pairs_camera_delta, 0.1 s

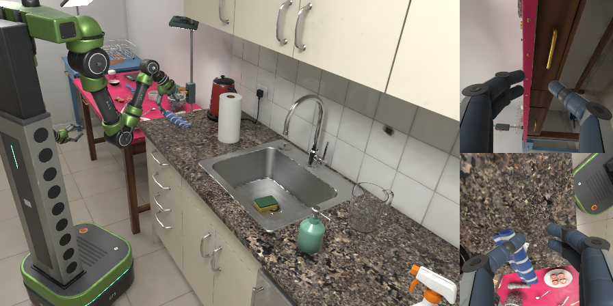R -308 -219 1810, -1 85 53, -92 20 -34, 29, tips 0 -24 145, 12 22 146, -12 22 146. L -940 -140 2279, 66 -35 66, -5 87 50, 32, tips 0 25 145, 12 -24 147, -12 -24 147. Base. Camera 1774, 5 -87 -50

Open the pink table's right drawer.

R: position x=+0 y=+6 z=+4 grip=+1 thumb thumb_x=+0 thumb_y=+0 thumb_z=+0 index index_x=+0 index_y=+1 index_z=+0 middle middle_x=+0 middle_y=+0 middle_z=+0 | L: position x=+0 y=+7 z=+4 grip=+1 thumb thumb_x=+0 thumb_y=+0 thumb_z=+0 index index_x=+0 index_y=+0 index_z=+0 middle middle_x=+0 middle_y=+0 middle_z=+0 | base forward=+0 left=+0 turn_left=+0.0
